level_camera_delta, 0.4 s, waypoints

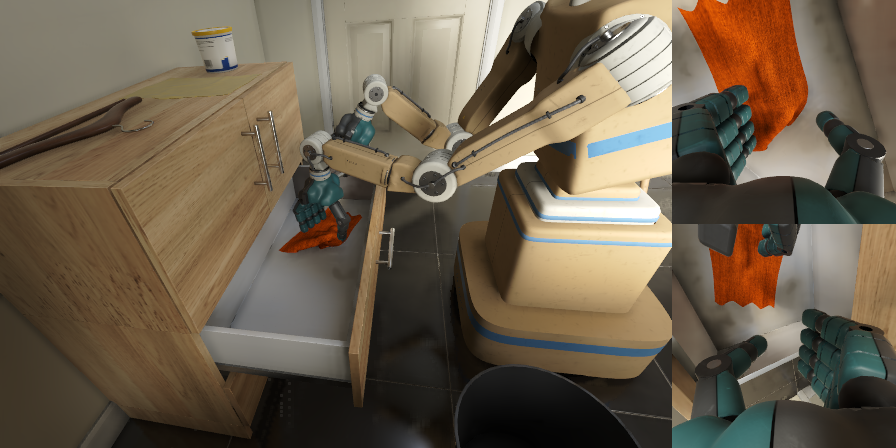R -24 503 1035, -44 89 8, -83 -44 34, 48, tips 0 -39 180, 43 35 184, 14 35 184, -14 35 184, -43 35 184. L -81 619 833, 0 100 0, 74 0 -67, 97, tips 0 63 181, 43 -60 184, 14 -60 184, -14 -60 184, -43 -60 184. Camera 993, -5 59 80, 100 8 0

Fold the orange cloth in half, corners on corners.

R500501500500500500499t500501500i500500500m500500500r500500500l500500500 L478522516501500500501t500501500i500500500m500500500r500500500l500500500
